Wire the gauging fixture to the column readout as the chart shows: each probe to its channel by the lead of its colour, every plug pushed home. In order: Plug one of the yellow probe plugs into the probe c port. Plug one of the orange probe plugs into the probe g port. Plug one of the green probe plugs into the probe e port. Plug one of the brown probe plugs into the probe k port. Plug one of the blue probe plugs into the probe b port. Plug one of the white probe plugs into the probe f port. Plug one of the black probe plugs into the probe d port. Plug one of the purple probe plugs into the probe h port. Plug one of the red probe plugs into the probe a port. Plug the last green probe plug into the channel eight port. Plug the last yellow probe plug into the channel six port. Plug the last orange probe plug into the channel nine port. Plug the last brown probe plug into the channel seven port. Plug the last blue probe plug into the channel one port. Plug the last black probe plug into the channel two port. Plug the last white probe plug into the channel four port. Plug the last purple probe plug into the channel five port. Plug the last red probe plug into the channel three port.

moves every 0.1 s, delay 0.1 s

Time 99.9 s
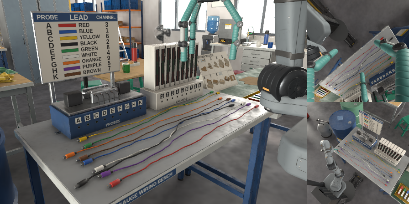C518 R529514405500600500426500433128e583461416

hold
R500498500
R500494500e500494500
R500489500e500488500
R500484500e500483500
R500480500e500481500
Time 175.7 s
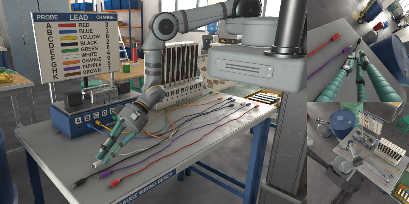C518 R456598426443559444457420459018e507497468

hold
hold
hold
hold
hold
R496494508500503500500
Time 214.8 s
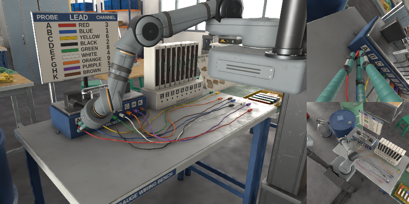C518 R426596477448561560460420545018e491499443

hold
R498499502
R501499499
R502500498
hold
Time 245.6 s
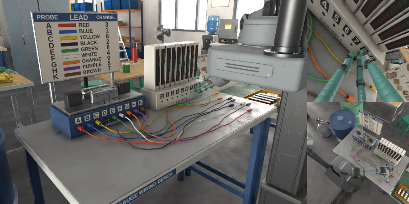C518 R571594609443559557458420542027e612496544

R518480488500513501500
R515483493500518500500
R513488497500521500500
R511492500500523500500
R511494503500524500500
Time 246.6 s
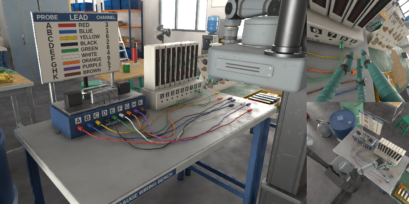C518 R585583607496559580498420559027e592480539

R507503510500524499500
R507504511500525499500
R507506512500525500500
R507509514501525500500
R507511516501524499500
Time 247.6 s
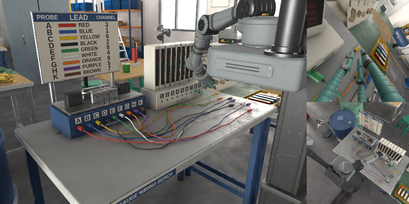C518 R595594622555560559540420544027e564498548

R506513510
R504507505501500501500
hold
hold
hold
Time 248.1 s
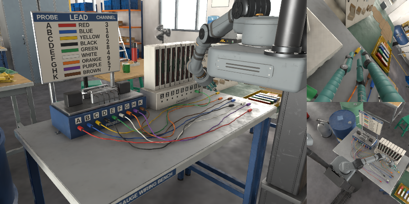C518 R598598625556560558541420543027e566507547

R505502505
R510504510500499499500
R514507513501498499500
R513509514501497500500
R511511511
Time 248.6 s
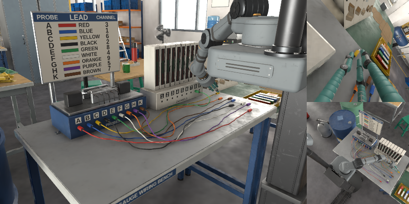C518 R602600629555559559540419543027e568513546

R506510507501498500500
R501506503501498500500
hold
hold
hold
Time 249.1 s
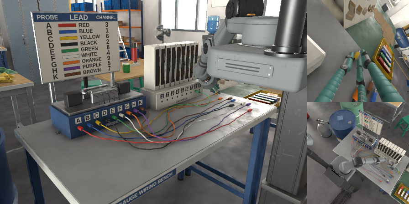C518 R605604632553559561539419544027e571524541

hold
R500498501500500500473e495495503
R500496501e494489506
R499499500500500499500e502498502
R501504497500500499503e510511495
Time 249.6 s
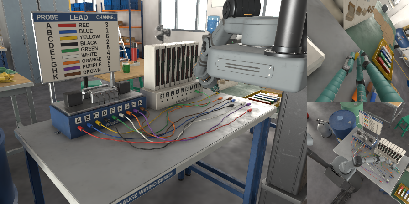C518 R604603632553559561539419544016e569521542

R503505497e509510494
Re504504497
hold
hold
hold
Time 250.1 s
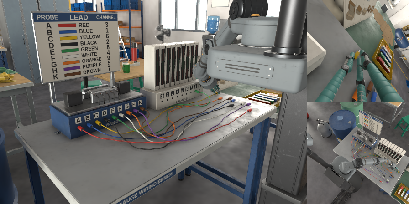C518 R605604631554558561538419544023e572525540

hold
hold
hold
hold
hold
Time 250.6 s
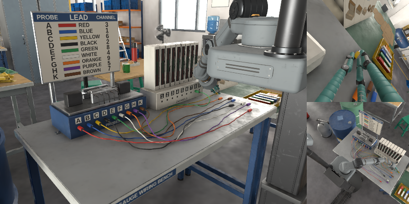C518 R605604631554558561539419544023e572525540

R500496501500500501477
R500493500e508490504
R501498500e503498500
R501505500499500500505e496508497
R499506500e494508497
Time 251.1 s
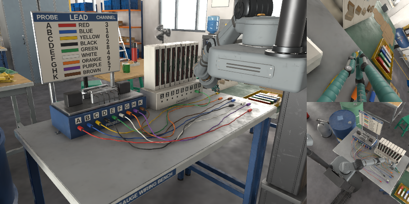C518 R605603631553559561539419544007e574522541

R499504499e496505497
R500505499e497503497
Re498502499
R500501500
hold
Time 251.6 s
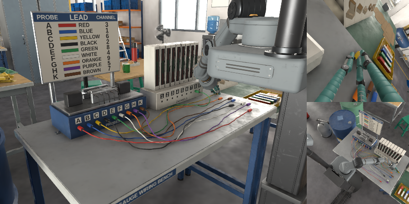C518 R605605631553559560539419544024e572525540

hold
R501500500
hold
hold
R499496500500498500476e504478513
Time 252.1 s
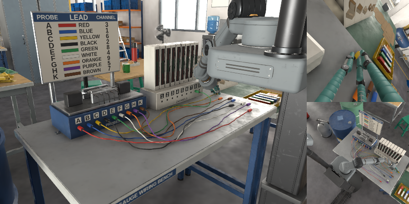C518 R605605631553559560539419544024e572525540

R498492498500496500500e507462520
R498490496500494500500e508463516
R494489492500489500500
R489486488500484500500
R487486482499481501500
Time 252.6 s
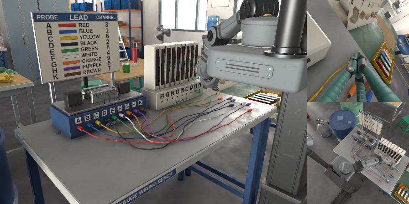C518 R602600629545558568532419549002e576509547

R486489479499478501500
R483491477500477500500
R481493475500477500500
R480494473499477500500
R481495473499476500500
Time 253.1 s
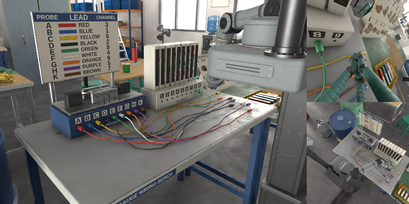C518 R593594617514559580510419558002e587495540

R481496473500476500500e523491490
R481498473500477501500e521492499
R480499474500477501500e520494505
R480500474500476500500
R480500474500476500500
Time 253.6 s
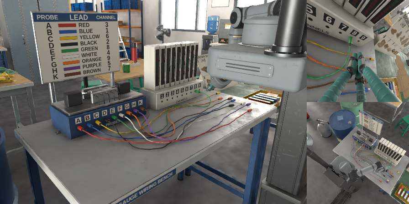C518 R583592601480559578485419557002e598490536

R480500474500476500500e522499507
R479501477500476500500
R477503481500477500500
R478504486500479500500
R479504491500481500500
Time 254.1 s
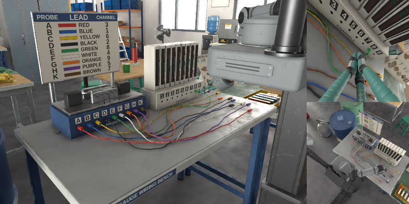C518 R571593589450559563463419546002e607489538

R479505499500486500500
R479506507500492500500
R482504511
R488502510500499500500
R495500506
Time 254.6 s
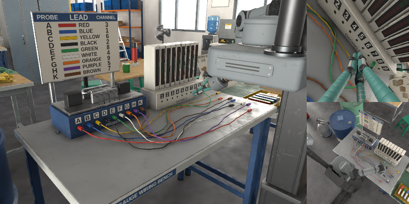C518 R560595590439559552455419539002e606493541

hold
hold
hold
R502493503500502500525
R506487507500504500500
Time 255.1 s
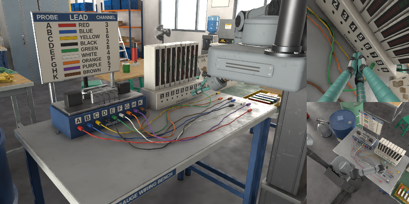C518 R559595591439559553455419539002e605493541

R510487510500510500500
R511490512500516500500
R512493513500520500500
R513496514500523500500
R514497514500524500500
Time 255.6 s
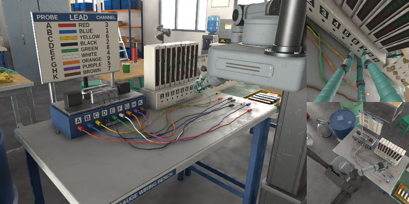C518 R566589597455559567467419549027e601487540

R515497514500524499500e472497493
R515498514500524499500
R515498514501524500500
R514499514501524500500
R515501513500524499500
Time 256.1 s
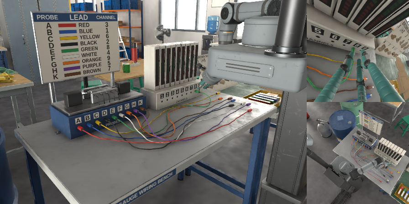C518 R574588605488559580492419558027e587485538

R516501513500524499500
R516501513500525500500
R516502513501525500500
R516503514501524499500
R516504514500524499500
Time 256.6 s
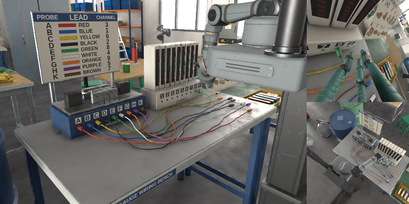C518 R583589612523559577518419556027e573487540

R517505515500524499500
R517508515500522500500
R516510514500519500500
R516512515500515500500
R515514514500510500500
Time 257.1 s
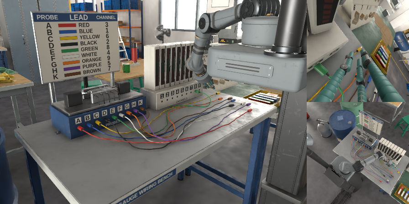C518 R592592620552559562538419545027e565496547

R512514512
R509511509
R505506505
hold
hold
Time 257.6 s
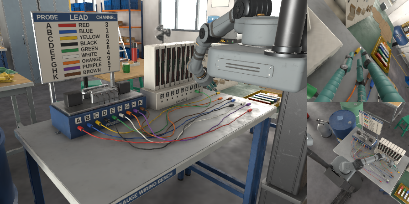C518 R597598625556559558540419543027e566507547

hold
R506502505
R511504510
R515508513
R513511514
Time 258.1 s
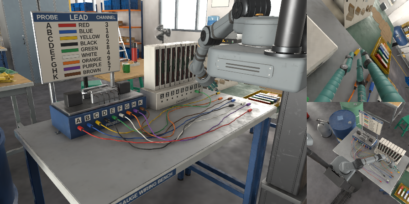C518 R601599628556559559540419543027e568509547

R511511511
R505506505
R501502501
hold
hold
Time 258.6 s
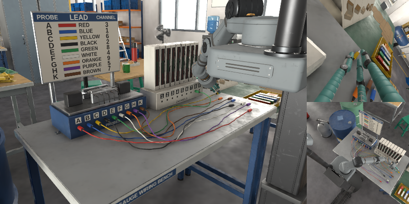C518 R604603631555559559541419543027e570523541

hold
R500498502501500499473e496510493
R500497501e493514489
R499501499e500502498
R500503498500500500505e509491508
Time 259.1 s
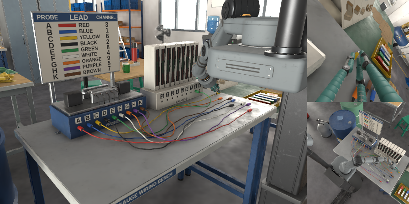C518 R604602631556558559540419542015e568526539

R503504498e506496504
R502503499e499504496
Re497505496
hold
hold
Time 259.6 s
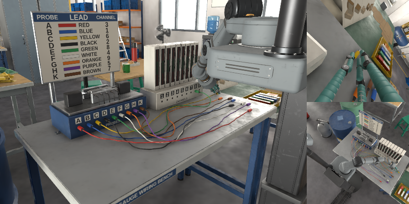C518 R604603631556558559540419543024e570525540

hold
hold
hold
hold
hold
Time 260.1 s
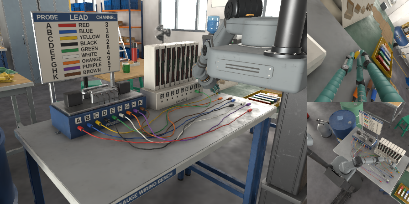C518 R604603631556558559540419543024e570526540

R501496502500500500476e493492502
R500493501e488486503
R498498499e495493501
R499504498500500500507e504503500
R503506499e508506499
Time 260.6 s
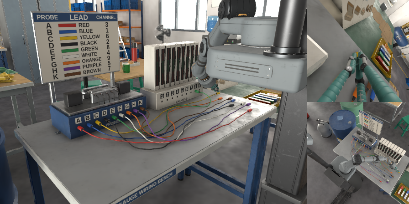C518 R604602631555558559540419543004e567522541

R503503500e507506498
R500502500e503506497
R499503499e501506496
hold
hold
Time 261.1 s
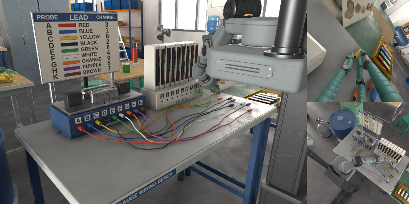C518 R605604631555558559540419543024e569526539

hold
hold
hold
R499497502500499500476e492495500
R499493500500497500500e484489497
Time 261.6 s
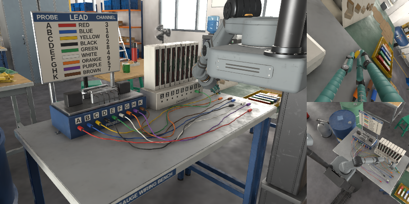C518 R605604631555559559540419543024e569526539

R497492496500497500500
R498492494499497500500
R500492495499496499500
R499491493499493499500
R495490490499490500500
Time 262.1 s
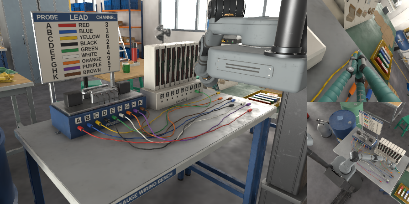C518 R604600629550559563536419547002e563521536

R494487488498490500500
R494487484498488499500
R492488480497484499500
R489488475497481500500
R485488472497478500500
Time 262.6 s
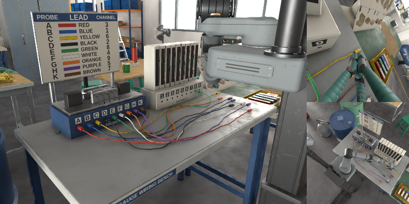C518 R599593620533562571522422558002e562515522

R483490470496477500500
R482492470496477500500
R481495471496476500500
R480497471496476500500
R478498472496476500500
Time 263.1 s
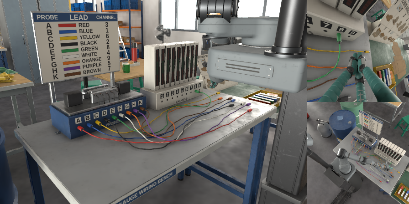C518 R589588604500567574494426567002e568512502

R476500473496476501500
R476501475496476501500
R475503478496476500500
R473505481496476500500
R473506486496478501500
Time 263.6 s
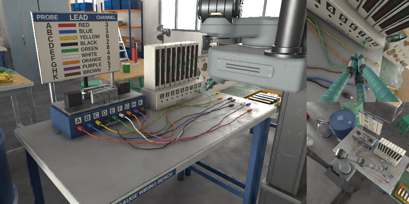C518 R575589590469572562464430562002e574511495

R474507493496481501500
R474507502497486500500
R476507509498492500500
R482504511
R488501510
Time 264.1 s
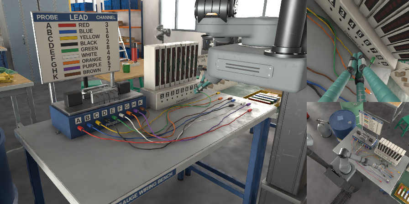C518 R561592589454575548449434554002e573511505

R495500506501500500500
hold
hold
R504492501500501500525
R508485503500503500500
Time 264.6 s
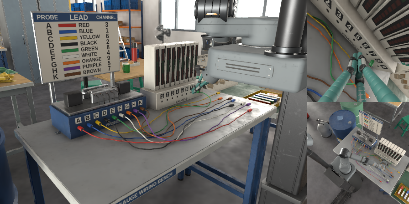C518 R559592591454574549449433554002e571511507

R512485505501509500500
R514488508503515500500
R517491510503519500500
R518492511503521500500
R518494512504522500500
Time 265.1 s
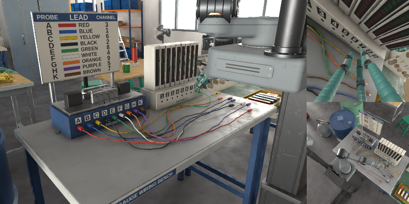C518 R567585595467572561464431563027e571508502

R517496512504523500500
R516498513504523500500
R516499513504523499500
R516500514503523499500
R515501514503523500500
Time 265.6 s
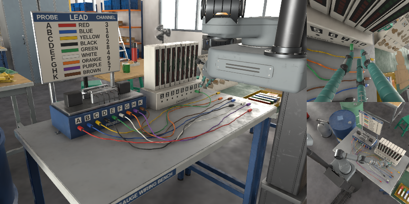C518 R577584602496568573492427567027e565507497

R516503515504522500500
R515504515504522499500
R515505515503523499500
R515506517503523499500
R516508518503522500500
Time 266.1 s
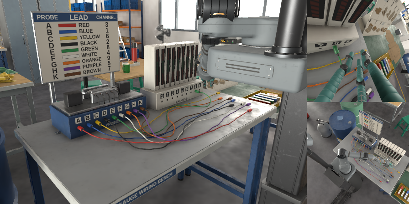C518 R585585610528563573519422560027e557504507

R516511518503522500500
R516513518503521500500
R515514519502518500500
R515516518501512500500
R514518517501507500500
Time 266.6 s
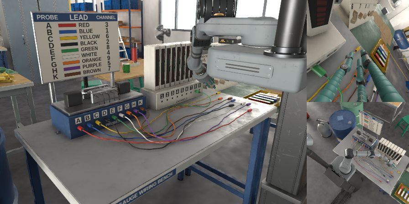C518 R593592620553559560539420545027e552509528

R511516513501503500500
R507511508
R502506504
hold
hold
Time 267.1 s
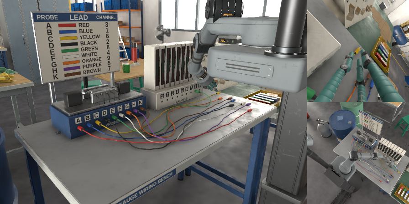C518 R598598625556559558541419542027e557517536

hold
R505502505
R511505510
R515508514
R514510514500499500500
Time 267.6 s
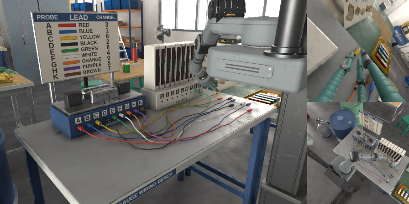C518 R601599628556559558541419542027e559518538

R510510510
R505507504
R501504501
hold
R499501501
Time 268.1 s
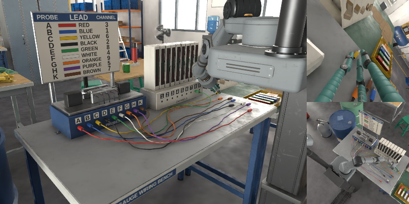C518 R605603631556559559540419543027e569524540

hold
hold
R500500500500500501473
R500498501
R500497501
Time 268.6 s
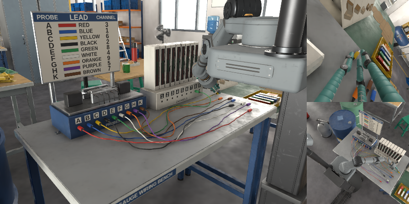C518 R605603631555559559541419543025e569524540

R499500500
R499504498500500500509e509500500
R501504497e513500501
R504502498500500500500e507499500
hold
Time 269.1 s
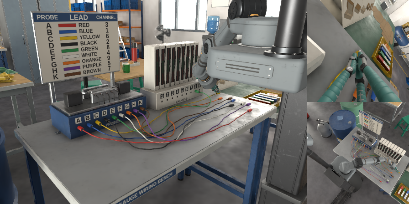C518 R605603631555559559541419543009e571523541

hold
hold
hold
hold
hold
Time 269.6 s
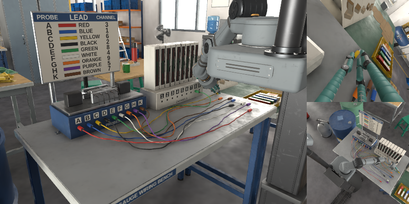C518 R605603631555559559541419543023e571523541

hold
hold
hold
R500495501500500500477
R500490500
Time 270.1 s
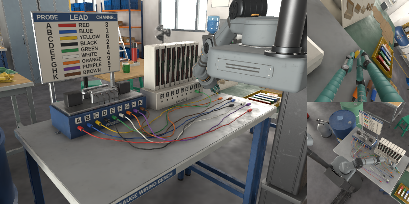C518 R605603631555559559540419543023e572523541

R500496500
R501505500500500500504
R499506500
R498503500
R500503501
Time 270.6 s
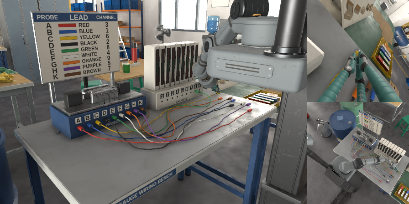C518 R605603631555559559540419543014e572522542

R502504499e492514491
Re494510493
hold
hold
hold
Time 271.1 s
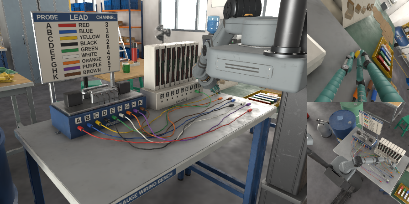C518 R605604631555559559540419543024e570526539

hold
R498497502500498500476e491496499
R498494500500497500500e484492496
R498493496500497500500e486492493
R499493495500497499500
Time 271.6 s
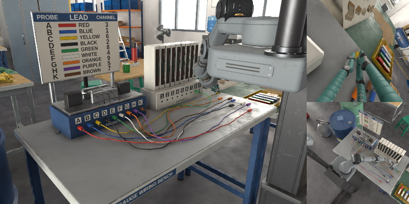C518 R604602631553559561539419544013e566524539

R500492496500497499500
R498491494500494500500
R496489491500490500500
R495487488500489499500
R495487484500487499500
